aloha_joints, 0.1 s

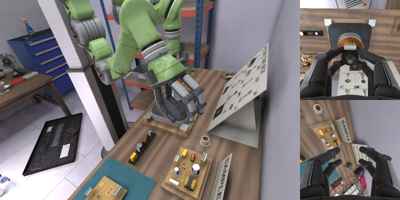R joints 36 8 18 111 48 -131 47, 484 -491 290, 43 -32 -85, 70 -48 53, 46, tips 18 -31 146, 18 31 147, -18 31 147, -18 -31 147. L joints -47 9 67 29 50 -135 -12, 420 -169 235, 0 1 -100, 32 95 0, 21, tips 19 18 146, 18 -19 146, -18 -16 146, -18 17 145. Torso joints 782. Base. Camera 498 -786 557, -26 76 -59, 97 22 -13
[-0.823, 0.159, 1.177, 0.510, 0.872, -2.350, -0.204, 0.17, 0.019, 0.018, 0.146, 0.018, -0.019, 0.146, -0.018, -0.016, 0.146, -0.018, 0.017, 0.145, 0.627, 0.140, 0.310, 1.932, 0.832, -2.292, 0.814, 0.37, 0.018, -0.031, 0.146, 0.018, 0.031, 0.147, -0.018, 0.031, 0.147, -0.018, -0.031, 0.147, 0.782, 0.000, 0.000, 0.000]

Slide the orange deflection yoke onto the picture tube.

[-0.823, 0.150, 1.092, 0.545, 0.812, -2.257, -0.264, 0.05, 0.018, 0.001, 0.139, 0.018, 0.007, 0.136, -0.018, 0.006, 0.137, -0.018, -0.005, 0.136, 0.627, 0.144, 0.310, 1.928, 0.833, -2.293, 0.814, 0.37, 0.018, -0.031, 0.146, 0.018, 0.031, 0.147, -0.018, 0.031, 0.147, -0.018, -0.031, 0.147, 0.782, 0.000, 0.000, 0.000]
